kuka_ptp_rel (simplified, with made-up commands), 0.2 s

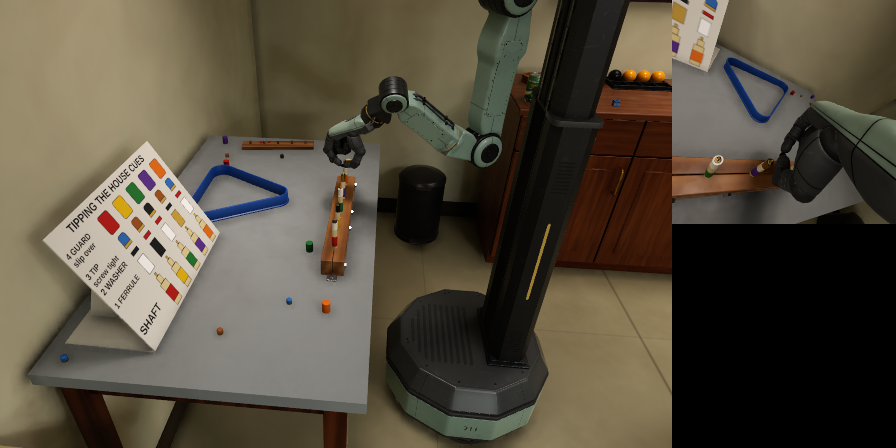R joints -29 -5 134 -33 -102 41, 460 93 140, 4 -3 -100, 88 -46 5, 0, tips 22 41 129, 25 67 131, 8 54 78, -13 51 69. Torso joints 693. Base. Camera 345 1323 767, 9 -83 -55, -99 -11 1

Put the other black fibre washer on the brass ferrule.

PTP_REL {A1 -1.76, A2 -0.56, A3 -0.53, A4 -0.71, A5 0.18, A6 1.80}
